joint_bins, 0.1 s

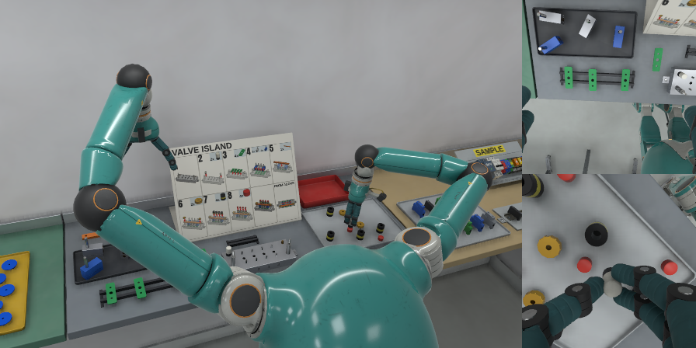R joints 104 92 -67 126 106 -89 -77, 404 -270 78, -3 2 -100, -71 70 4, 5, tips 0 -12 145, 12 10 147, -12 11 147. L joints 168 85 -111 81 -58 115 -61, 448 360 352, 0 0 -100, 0 -100 0, 126, tips 0 75 145, 12 -74 147, -12 -74 147. Torso joints 394. Base. Camera -485 438 982, 76 -32 -57, -35 -94 7

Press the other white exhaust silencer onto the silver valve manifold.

133 110 128 126 126 126 163 0 128 128 128 128 128 128 128 128 128 128 128 128 128 128 128 128 255 128 128 128 128 128 128 128 128 128 128 128 128 128
